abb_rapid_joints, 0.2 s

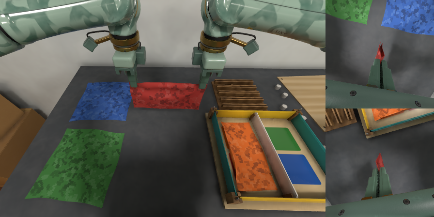R joints 107 31 -89 99 135 -116 20, 493 -125 220, 0 -1 -100, -100 6 0, 2. L joints 107 25 -89 94 135 -115 13, 502 91 218, 0 1 -100, 100 -6 0, 2. Torso joints 289. Base. Head 0 52. Camera 161 0 517, 62 0 -79, 0 -100 0
T_ROB_R: MoveAbsJ [107.0,31.2,-89.0,99.1,135.3,-115.7,19.8], vmax, fine, tool0;
T_ROB_R: g_MoveTo 2.4;
T_ROB_L: MoveAbsJ [106.8,25.1,-89.3,93.8,134.8,-114.8,13.5], vmax, fine, tool0;
T_ROB_L: g_MoveTo 2.4;
Set_torso [288.8];
Set_base [0.0,0.0,0.0];
Set_head [-0.1,51.9];

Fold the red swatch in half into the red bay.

T_ROB_R: MoveAbsJ [107.2,31.3,-89.1,99.4,135.8,-115.7,20.1], vmax, fine, tool0;
T_ROB_R: g_MoveTo 3.7;
T_ROB_L: MoveAbsJ [106.8,25.5,-89.1,94.2,134.9,-114.6,13.5], vmax, fine, tool0;
T_ROB_L: g_MoveTo 4.1;
Set_base [0.0,0.1,0.0];
